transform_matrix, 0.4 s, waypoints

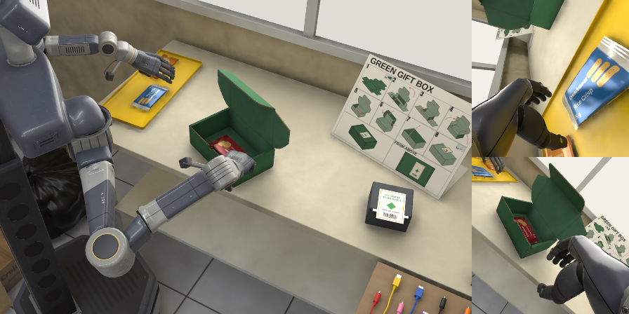R 397 -384 166, 17 12 -98, 80 56 21, 47, tips 15 16 124, 21 78 125, 4 78 125, -13 78 121, -28 80 109. L 542 276 50, 52 23 -82, -48 88 -6, 79, tips 15 0 125, 21 -94 126, 4 -94 126, -13 -94 122, -28 -95 107. Base. Camera -214 -1194 1263, 43 56 -71, 80 -59 2
right matrix: -0.572 0.803 0.168 0.397 0.820 0.559 0.119 -0.384 0.002 0.206 -0.979 0.166; gripper: 0.047; thumb: 0.015 0.016 0.124; index: 0.021 0.078 0.125; middle: 0.004 0.078 0.125; ring: -0.013 0.078 0.121; little: -0.028 0.080 0.109
left matrix: -0.705 -0.478 0.525 0.542 -0.425 0.876 0.226 0.276 -0.568 -0.064 -0.821 0.050; gripper: 0.079; thumb: 0.015 0.000 0.125; index: 0.021 -0.094 0.126; middle: 0.004 -0.094 0.126; ring: -0.013 -0.094 0.122; little: -0.028 -0.095 0.107
base: 0.000 0.000 0.000

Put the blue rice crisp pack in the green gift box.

right matrix: -0.572 0.803 0.168 0.398 0.820 0.559 0.120 -0.384 0.002 0.206 -0.978 0.166; gripper: 0.046; thumb: 0.015 0.017 0.124; middle: 0.005 0.078 0.125; ring: -0.012 0.079 0.121
left matrix: -0.878 -0.450 0.162 0.494 -0.444 0.893 0.072 0.250 -0.177 -0.009 -0.984 0.074; gripper: 0.085; thumb: 0.015 0.003 0.125; index: 0.021 -0.097 0.126; middle: 0.004 -0.097 0.126; ring: -0.013 -0.097 0.122; little: -0.028 -0.098 0.105
